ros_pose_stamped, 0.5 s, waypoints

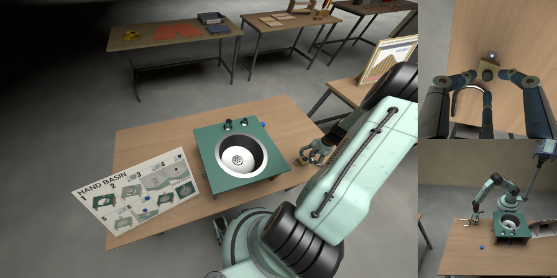R 232 -451 80, 0 1 -100, 99 -17 0, 46, tips 0 -30 147, 27 16 147, -28 16 147. Base. Camera 41 190 784, 54 -16 -83, -28 -96 0
pose: {position: {x: 0.2317, y: -0.4509, z: 0.0801}, orientation: {x: -0.764, y: -0.645, z: -0.004, w: 0.006}}
gripper: {position: 0.0461}
thumb: {thumb_x: 0.0000, thumb_y: -0.0303, thumb_z: 0.1466}
index: {index_x: 0.0267, index_y: 0.0155, index_z: 0.1469}
middle: {middle_x: -0.0278, middle_y: 0.0158, middle_z: 0.1466}
base: {forward: 0.0000, left: 0.0000, turn_left: 0.000}

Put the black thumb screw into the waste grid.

pose: {position: {x: 0.2324, y: -0.4521, z: 0.0527}, orientation: {x: -0.764, y: -0.645, z: -0.004, w: 0.005}}
gripper: {position: 0.0047}
thumb: {thumb_x: 0.0000, thumb_y: -0.0054, thumb_z: 0.1363}
index: {index_x: -0.0033, index_y: -0.0019, index_z: 0.1312}
middle: {middle_x: 0.0021, middle_y: -0.0016, middle_z: 0.1317}
base: {forward: 0.0000, left: -0.0002, turn_left: 0.000}
